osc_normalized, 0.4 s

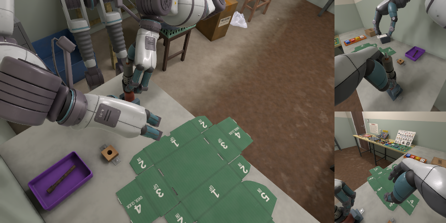R 750 -135 1038, -27 40 -88, 78 63 5, 50, tips 21 23 153, 30 93 155, 6 93 155. L 560 -74 953, -5 -42 -91, -99 16 -2, 33, tips 23 -29 153, 30 -83 155, 6 -81 154. Base. Camera 999 -250 1491, -44 35 -83, 49 86 11

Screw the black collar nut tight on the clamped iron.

[0.000, 0.000, 0.000, 0.000, 0.000, 0.000, 0.15, 0.000, 0.000, 0.000, 0.000, 0.000, 0.000, 0.000, 0.000, 0.000, -0.001, 0.003, 0.021, -0.001, -0.001, 0.153, 0.69, 0.000, 0.000, 0.000, 0.000, 0.000, 0.000, 0.000, 0.000, 0.000, 0.000, 0.000, 0.000]
